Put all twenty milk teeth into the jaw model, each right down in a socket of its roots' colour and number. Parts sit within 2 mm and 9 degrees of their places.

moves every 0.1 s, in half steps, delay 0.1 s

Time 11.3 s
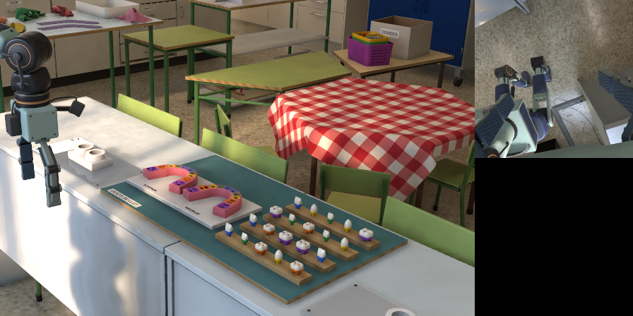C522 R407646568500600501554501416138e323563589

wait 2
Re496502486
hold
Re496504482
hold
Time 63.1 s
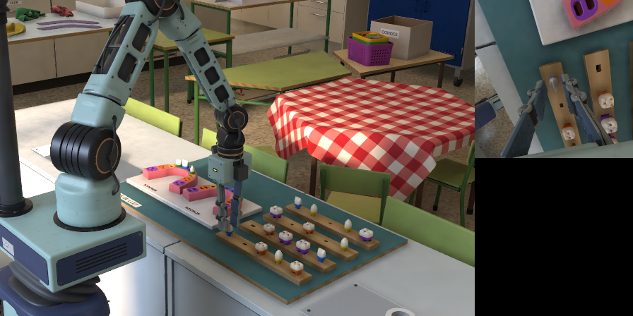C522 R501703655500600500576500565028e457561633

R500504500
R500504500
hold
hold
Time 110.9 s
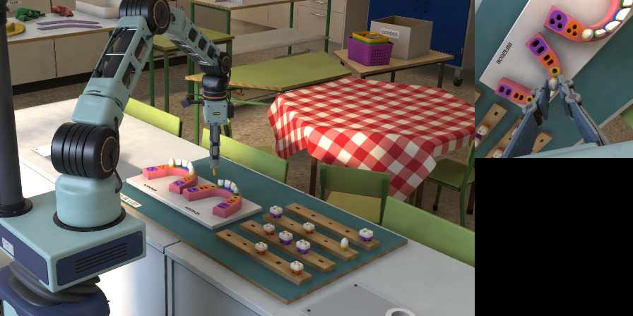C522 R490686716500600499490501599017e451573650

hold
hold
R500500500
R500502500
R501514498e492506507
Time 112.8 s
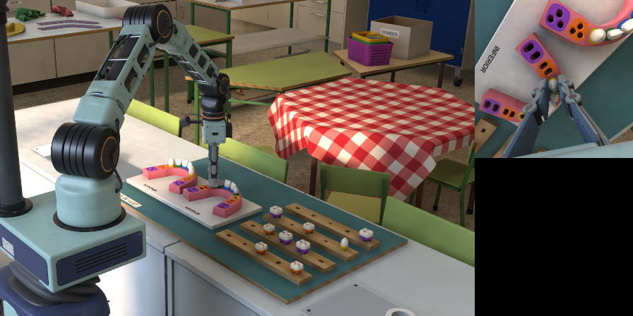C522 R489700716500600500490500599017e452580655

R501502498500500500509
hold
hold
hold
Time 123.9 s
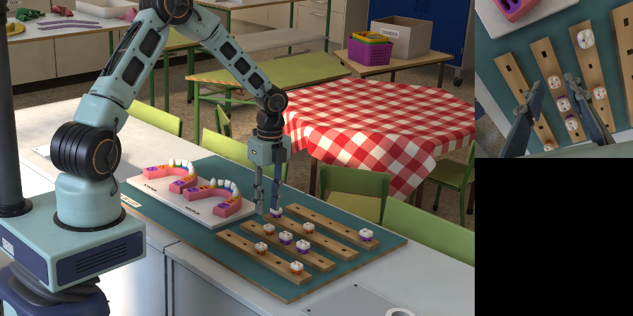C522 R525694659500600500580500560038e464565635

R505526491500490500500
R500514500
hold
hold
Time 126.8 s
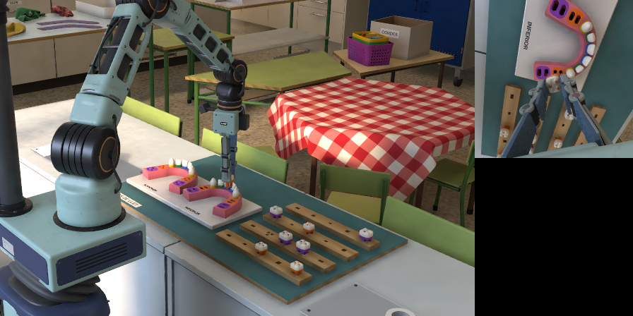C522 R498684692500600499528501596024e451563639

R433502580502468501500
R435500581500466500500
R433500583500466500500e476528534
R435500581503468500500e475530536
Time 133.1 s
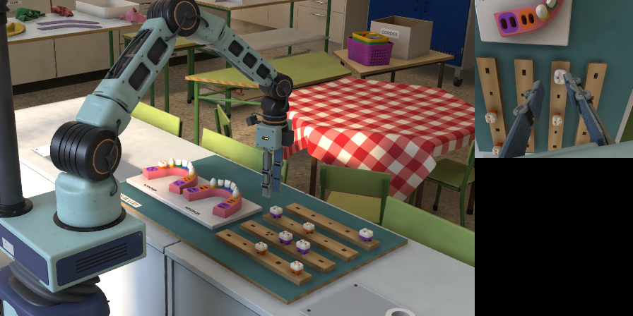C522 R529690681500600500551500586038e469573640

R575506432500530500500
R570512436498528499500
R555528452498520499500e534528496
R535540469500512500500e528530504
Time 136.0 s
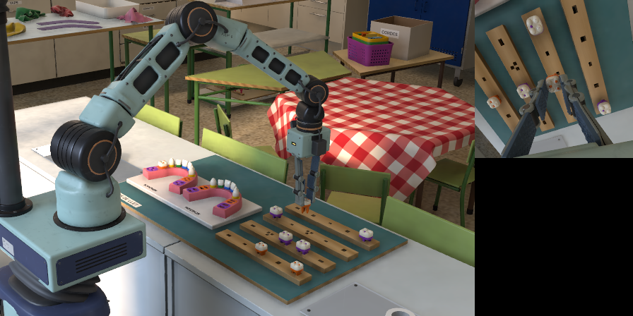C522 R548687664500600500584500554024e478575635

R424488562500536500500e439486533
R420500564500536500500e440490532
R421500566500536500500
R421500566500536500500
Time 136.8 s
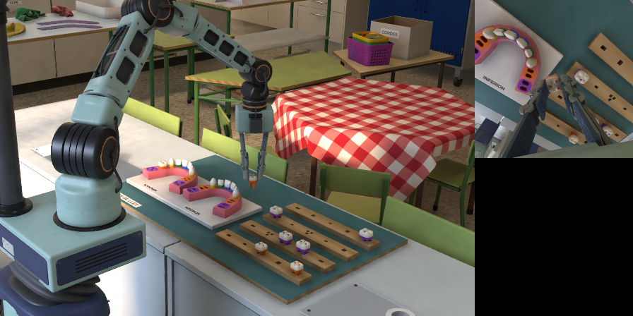C522 R514684691500600500600500502024e453571647

R421500566500536500500e442514529
R421500566500536500500
R421500566502536501500
R420502564502536501500
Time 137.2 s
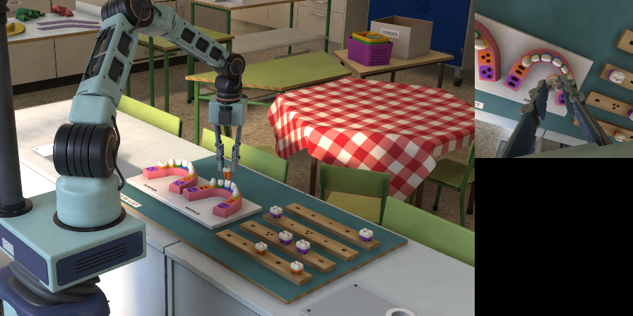C522 R497684706500600500597500475024e441573653

R421500566500536500500
R423500564500536500500
R424500562502534501500e453526522
R434504553502526501500e460526519
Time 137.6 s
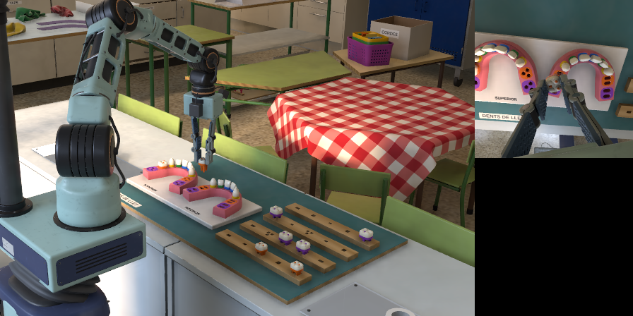C522 R480684720500600499587500450024e431577657

R448506544500516500500e473522512
R468510528502508501500
R481512515
hold
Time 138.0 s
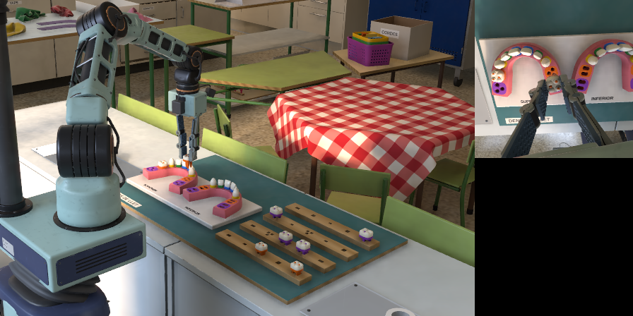C522 R470685728499600500581500441024e425583661

R499502502501500498500
hold
hold
R500514500
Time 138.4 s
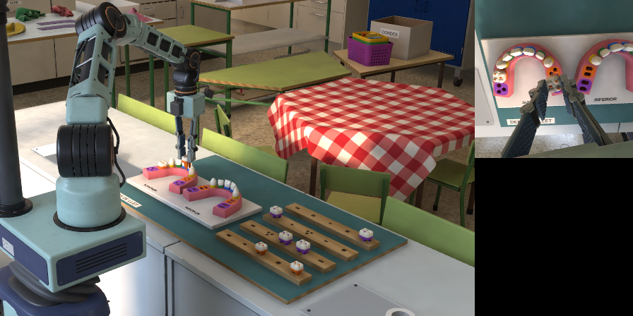C522 R469686729500600500581500441024e424583661

R500530500
R500538500500502500500
R501536498
R501530498500500500500
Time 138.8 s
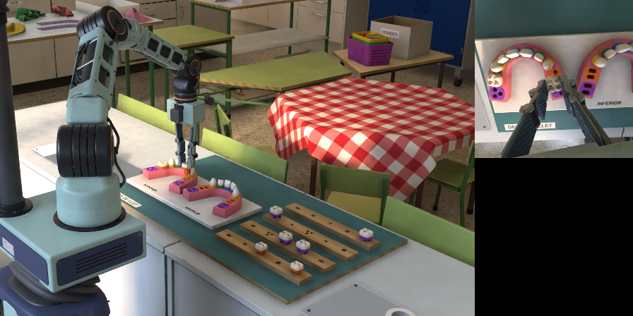C522 R469692729500600500580500440024e424585662

R500526500
R498524499
R500522500
R500518500
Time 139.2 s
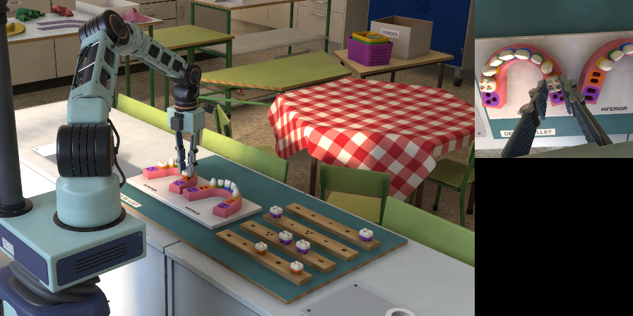C522 R469698729500600500580500441024e425588664

R500512500
R500506500
hold
hold
R500502500500500500510
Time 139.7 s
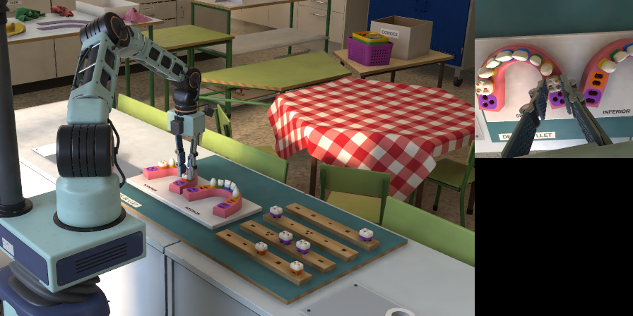C522 R469700729500600500580500441024e425589664

R500502500500500500509
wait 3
R500500500
hold
hold
R500484500
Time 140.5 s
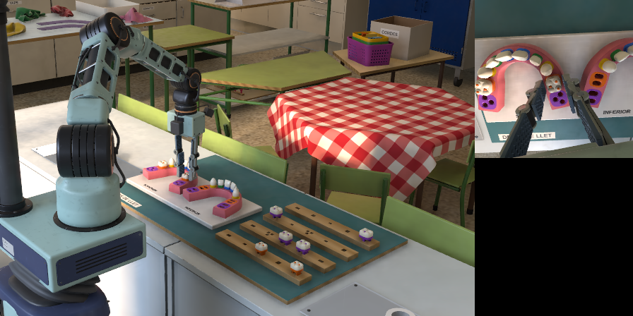C522 R469700729500600500580500440033e425589665

R502468497500500500505
R514458475500494500500
R526456450500488500500e501454473
R538470428500478500500
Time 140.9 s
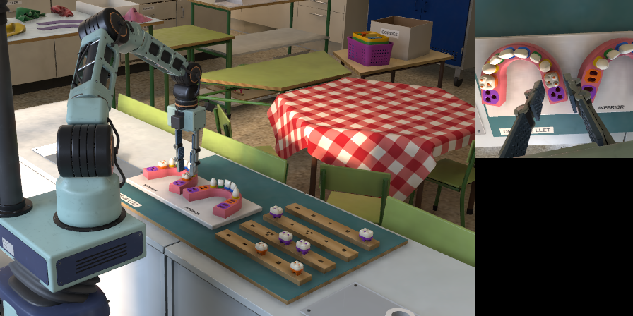C522 R470695726500600500581500442038e425585662

R543488419497468500500
R547498413497464500500
R547500413499464502500
R546500412500464500500
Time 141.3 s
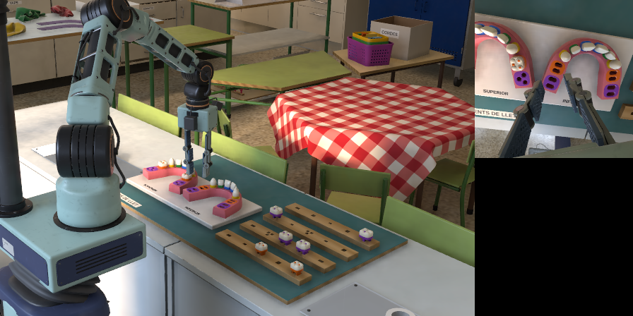C522 R478691712500600500590500457038e429574655

R545500413498462499500e530466468
R547500413497462500500e530470468
R547500413497464500500
R547500413497464500500
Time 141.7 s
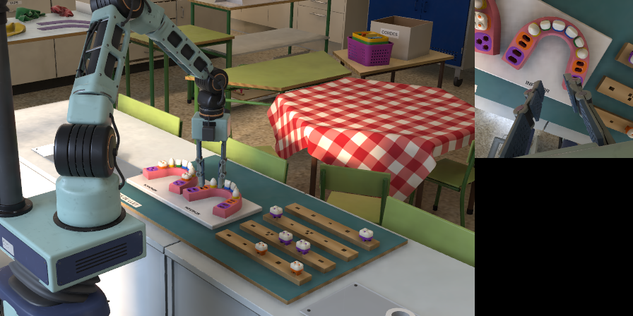C522 R490691690500600500599500488038e437566646

R546498412498464499500
R546498412500464500500
R546500412499464502500
R546500414499464502500e537486465
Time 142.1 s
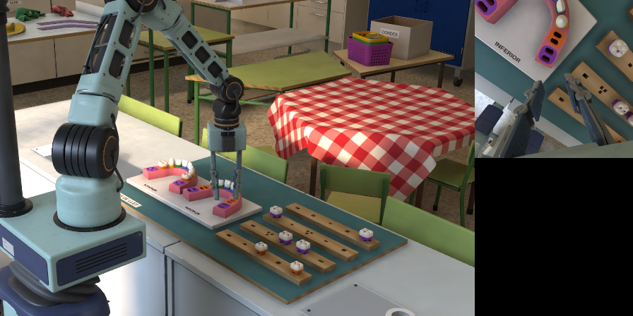C522 R498691674500600500599500511038e446560637

R546500414498464499500e534488466
R547500413498464499500e537488463
R546500412499464502500e538492461
R546504414499464502500e539494462
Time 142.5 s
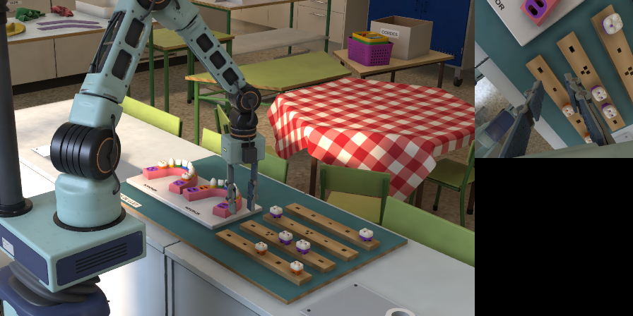C522 R508691654500600500593500538038e455557629

R542510419500466500500e540498465
R535524436498472499500
R523538454498480499500
R512536479
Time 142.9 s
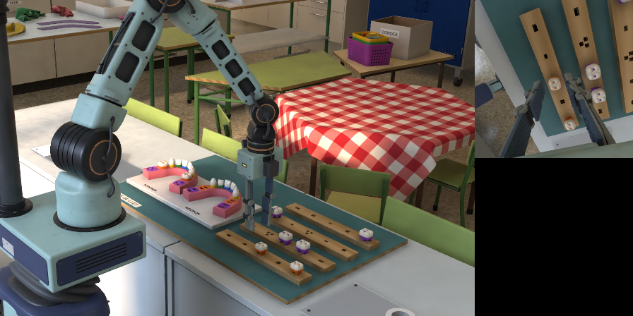C522 R519693635500600500579500562038e464557621

R505524491500496500500
R501512498
hold
hold
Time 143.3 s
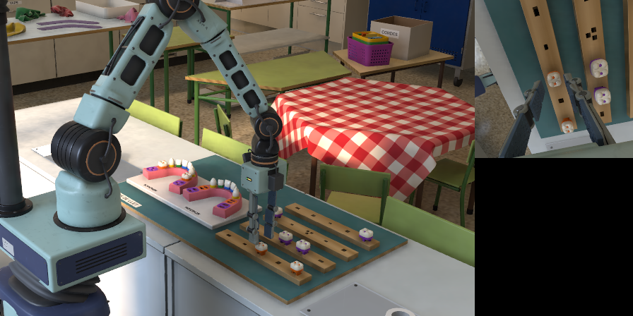C522 R520699632500600500575500566038e469559621

hold
R500508500
R500518500500502500500
R502522501
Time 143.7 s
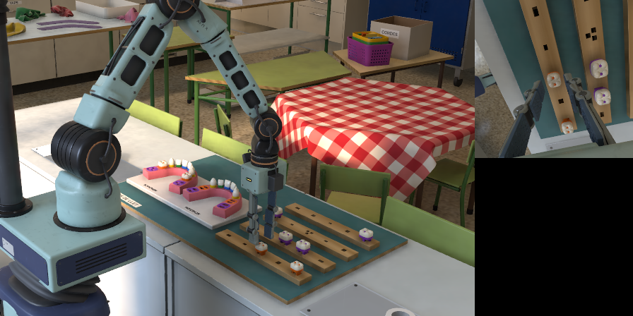C522 R520700632500600500575500566038e469560622

R500520500
R500516500
R500510500500500500479
R500504500
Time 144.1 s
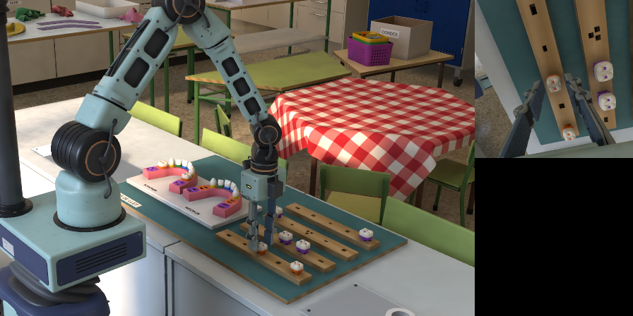C522 R520704632500600500576500565038e472562623

R500502500
hold
hold
hold
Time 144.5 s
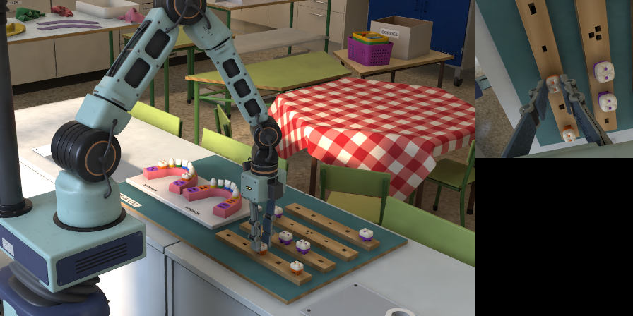C522 R521705632500600500576500565024e472562623

hold
R500484500500500500504
R499464502500498500500
R498436506500490500500
R493418515500480500500e448460480
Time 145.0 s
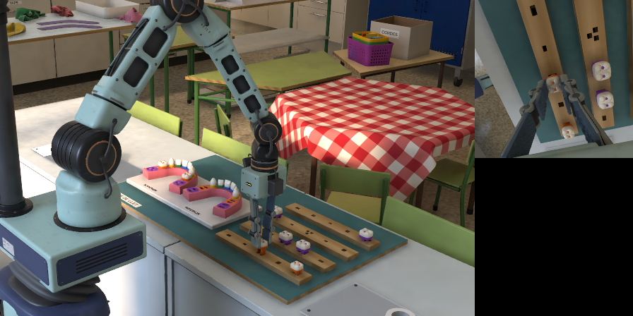C522 R520701632500600500575500566024e470560622

R485422536500470500500
R474442556499464502500
R468470571499462502500
R463488583500460500500
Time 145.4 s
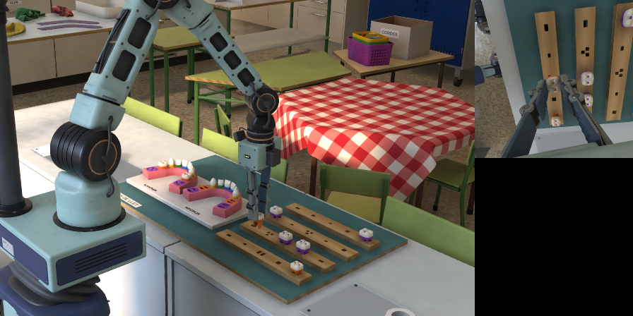C522 R517685639500600500560500580024e459553618

R461500583500460500500
R461502586500462500500
R462502585502462501500
R462500585502462501500e488512529
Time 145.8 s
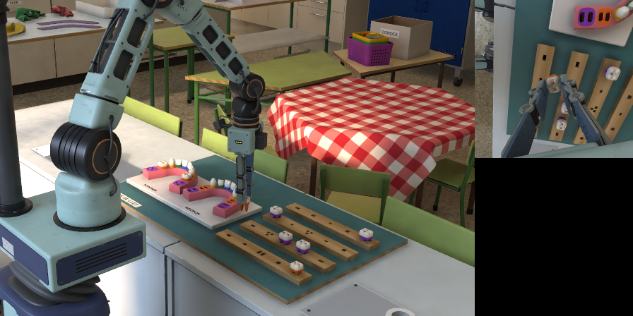C522 R510684655500600499538501593024e456554623

R461500583502462501500e485514532
R459500585502462501500
R461500583500462500500
R461502583501462498500
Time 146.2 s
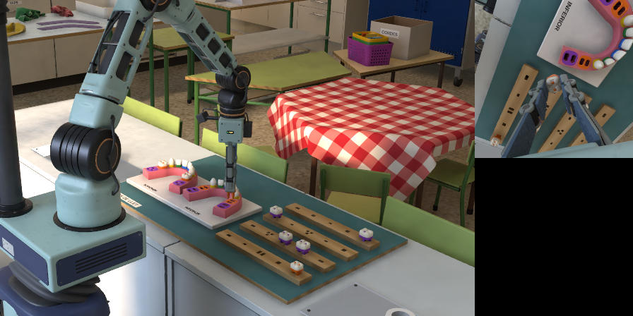C522 R501684673500600499510501600024e454557629

R459502585503462500500
R461500583502462501500
R461500583502462501500
R461502583502462501500
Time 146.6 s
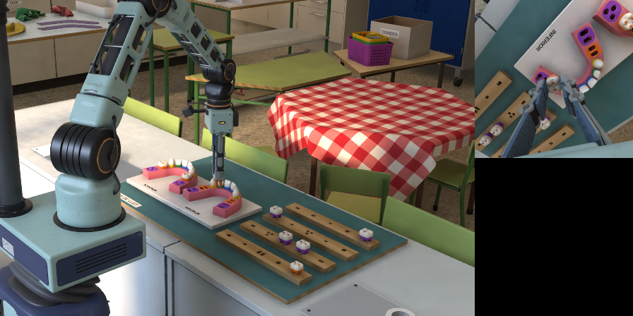C522 R492684694500600499477501597024e453562637

R464504576500468500500e491528538
R469506567500476500500e490528535
R480510545503486500500e494522524
R489512524e497514513
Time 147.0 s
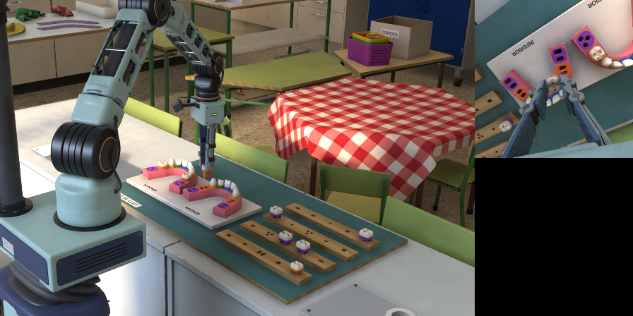C522 R484685711500600499455501589024e451568645

hold
R499502502
R500500500500500500500
hold
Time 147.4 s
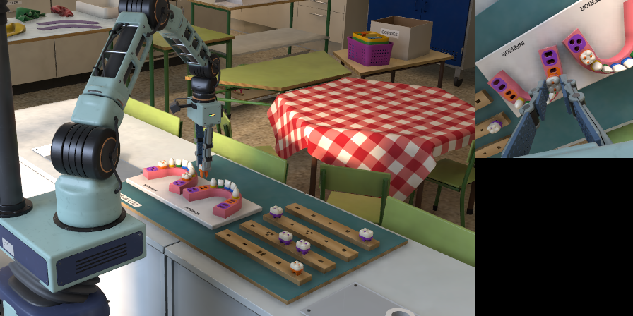C522 R483686714500600500452500588024e451570647

R500502500
R501514498
R501526498
R501532498
R500532500
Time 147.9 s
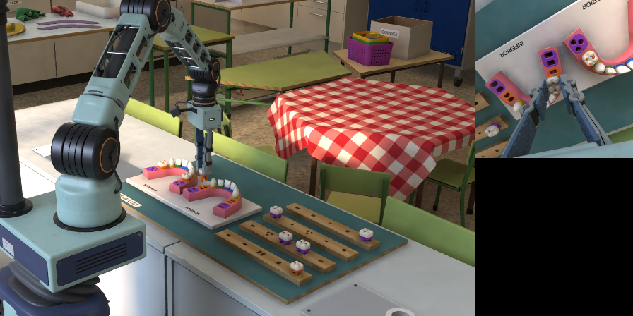C522 R483690714500600500452500588024e452571648

R500530500
R500526500
R500524500
R500522500
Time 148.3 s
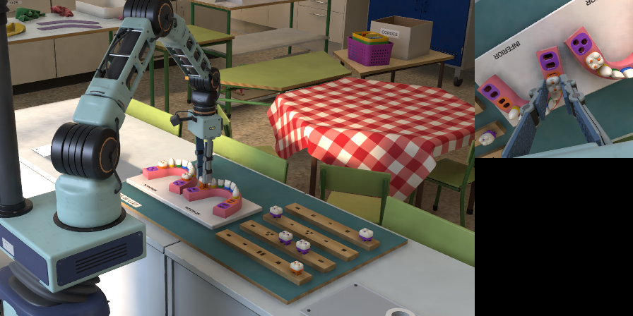C522 R483696714500600500452500588024e453574650

R500518500
R501512498
hold
R500502500
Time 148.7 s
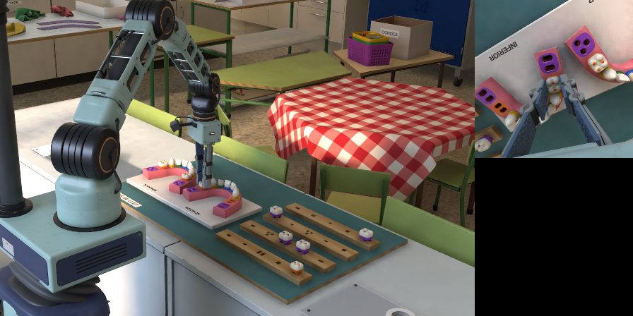C522 R483700714500600500452500588024e454576651

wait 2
R501502498500500500510
R501502498500500500509
R500502500
hold
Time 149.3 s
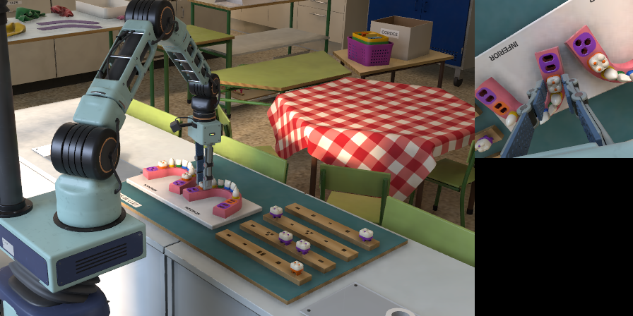C522 R483700713500600500453500588033e454576651

hold
hold
R500484500
R502466497500500500505
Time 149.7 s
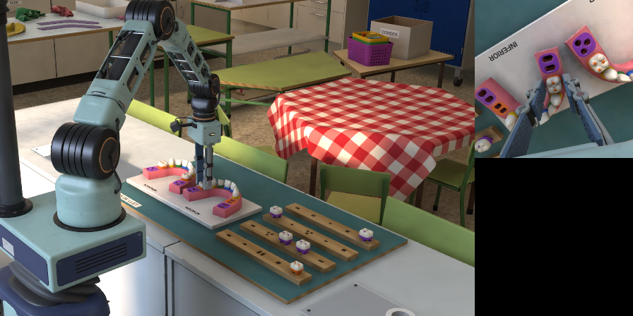C522 R483700714500600500453500588033e454576651

R515454474500506500500
R529458446500512500500
R544472423500522500500
R551490411499532502500e508466461
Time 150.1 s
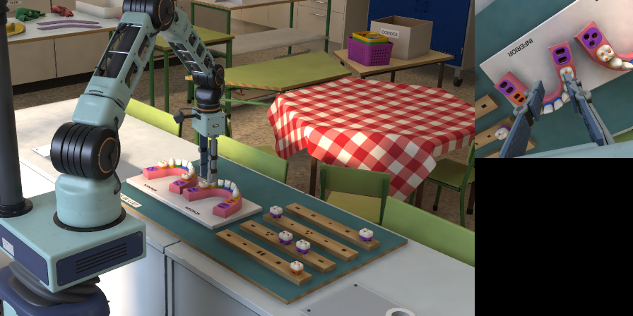C522 R486692708500600500456500590038e454570645

R552498406499536502500
R552500406498538499500
R554500405498538499500
R554500405499536502500
